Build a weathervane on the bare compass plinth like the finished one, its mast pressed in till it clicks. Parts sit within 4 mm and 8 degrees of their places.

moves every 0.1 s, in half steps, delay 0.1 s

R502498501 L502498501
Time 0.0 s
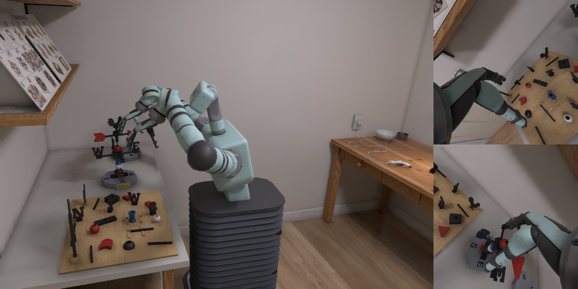C520 R396629630500600500403500477081t513490603i518589604m503590605e430601708 L430612540500600500597500523081t513510603i518411604m503410605e487598486

R504492502 L504492502
R506478501e503484499 L506478501e510478503
R506464501499500502500e509468500 L508464502499500502500e520458505
R508452502e512456499 L510452503e520448505
R505446503e511452496 L508448502e514448507
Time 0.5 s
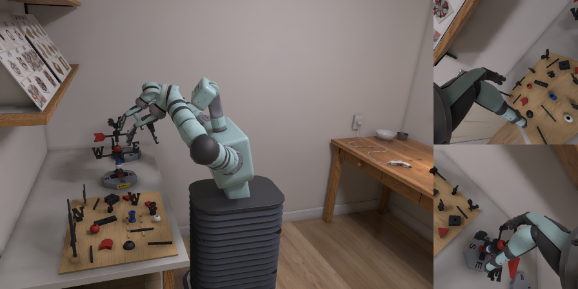C520 R397622631500600500403500477081t513490603i518589604m503590605e432594709 L431605540499600500597501523081t513510603i518411604m503410605e491590487

R502446501e512450495 L502446501e512446508
R500456500e509456496 L500454500e510452507
R500460500e508458497 L498460499e511456505
R500460500e510458498 L500460500e509458505
R502462501e508460497 L502462501e509460505
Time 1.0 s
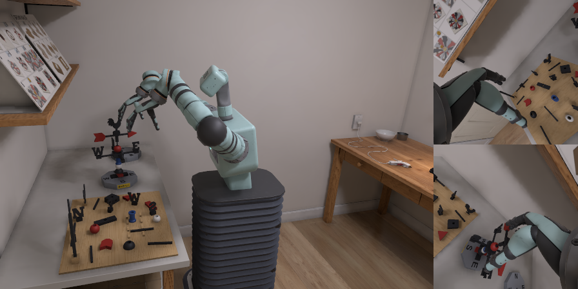C520 R397610631500600500403500477081t513490603i518589604m503590605e435584708 L431594540499600500597501523081t513510603i518411604m503410605e494579489

R502462501e508462497 L504462502e507460504
R502462501e506460496 L502462501e507460504
R500460500e508458497 L500462500e507458504
R500460500e506458496 L500460500e506458505
R500462500e506458496 L500460500e504458504
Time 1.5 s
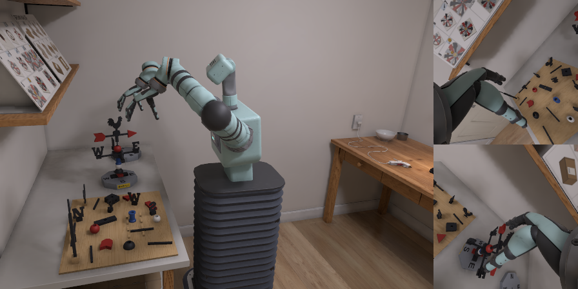C520 R397600631500600500403500477081t513490603i518589604m503590605e437572708 L430583540499600500597501523081t513510603i518411604m503410605e497567490

R500464500e506458496 L500464500e505458503
R500474500500500500500e504464497 L500472500e505462503
R500488500e501480498 L500486500501500498500e502478501
L499496502e500494500
hold
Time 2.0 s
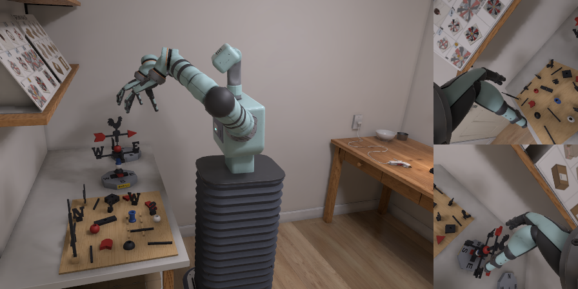C520 R397594630500600500403500477081t513490603i518589604m503590605e439562707 L430577540500600500597500523081t513510603i518411604m503410605e499556491

L500496500
R504494502500500500500
hold
B500503505
B501511517
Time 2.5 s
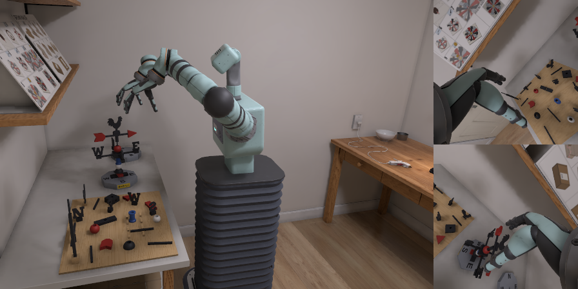C520 R396594630500600500403500477081t513490603i518589604m503590605e439562707 L430577539500600500597500524081t513510603i518411604m503410605e499557490

B502522533
B503532547
B503540558
B503545565
R506494496 B503546568
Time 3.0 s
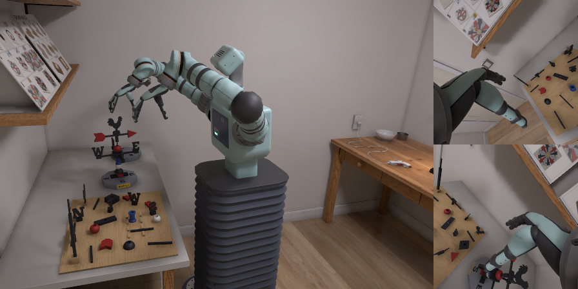C520 R398594594501600500408500461081t513490603i518589604m503590605e429562681 L445577510500600500592500539081t513510603i518411604m503410605e519557475

B502544566
B502540559
B502533548
B502523535
B501512519
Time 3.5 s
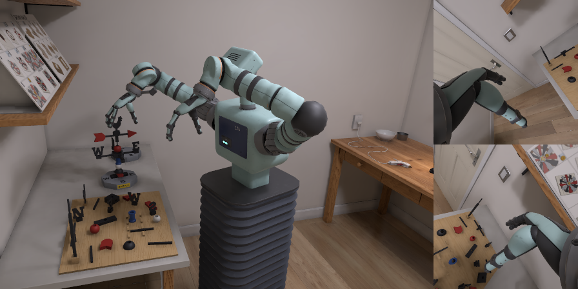C520 R412593544500600500419500441081t513490603i518589604m503590605e420562633 L478577473500600501581500559081t513510603i518411604m503410605e559556455

B502507510
B507513515
B513526529
B518539543
B521548552
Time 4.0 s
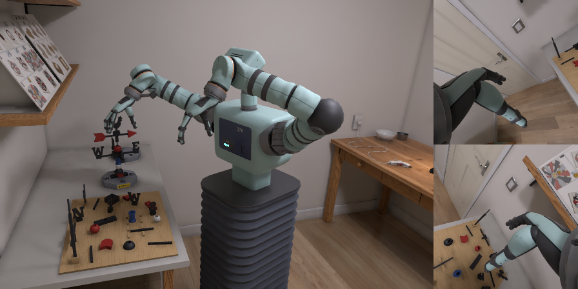C520 R414594530501600499424500436081t513490603i518589604m503590605e419562618 L484576465501600499576500565081t513510603i518411604m503410605e567557450

B522551555
B521549553
B518541546
B514530534
B508516519
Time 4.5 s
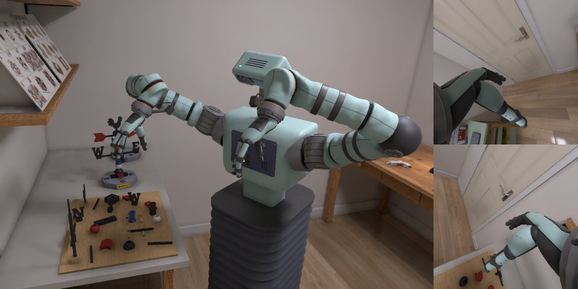C520 R437594474500600501438500422081t513490603i518589604m503590605e421562564 L520578424499600501562500579081t513510603i518411604m503410605e603556431

hold
hold
hold
hold
hold
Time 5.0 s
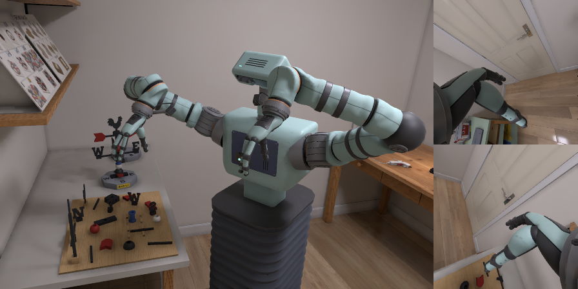C520 R436594475501600500439500421081t513490603i518589604m503590605e421562561 L519577426500600500561500579081t513510603i518411604m503410605e604556430

hold
hold
hold
hold
hold
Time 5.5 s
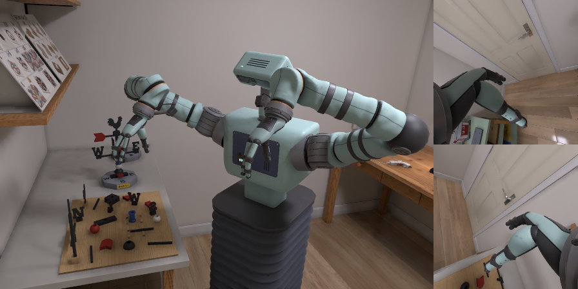C520 R437594474500600500439500421081t513490603i518589604m503590605e422562560 L520577424500600500561500579081t513510603i518411604m503410605e604556430

R502498501
R507502499502500496500
R513510500502500492500
R519518498505500487500e499500497
R525526499505500480500e502498492
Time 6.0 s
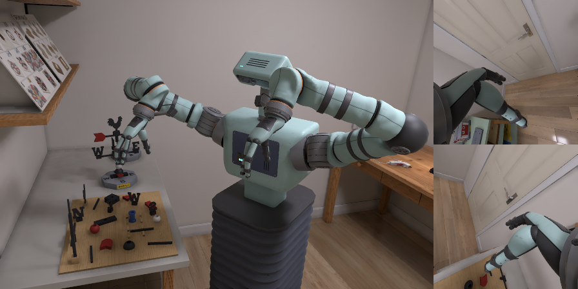C520 R439596474505600501439504421081t513490603i518589604m503590605e421563560 L520577424500600500561500579081t513510603i518411604m503410605e604556430

R536532500506500474500e502500487
R543538499509502469500e500502487
R549544500511504461500e499506484
R557546502514508455500e497510483
R563544503516512450500e499508479
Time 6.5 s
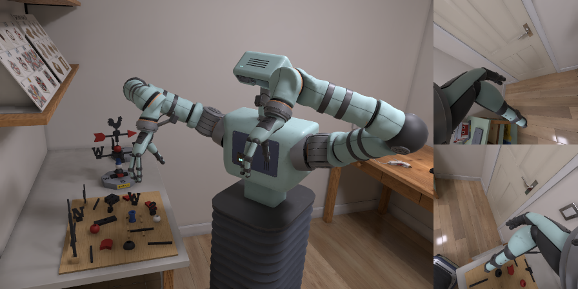C520 R453608473538592510443532425081t513490603i518589604m503590605e421563556 L520577424500600500561500579081t513510603i518411604m503410605e604556430

R569542501516518446500e501504480
R570538499519526440500e502504479
R571534498524534436500e500508478
R567528491527542433500e501510476
R557524484530550432500e501510476
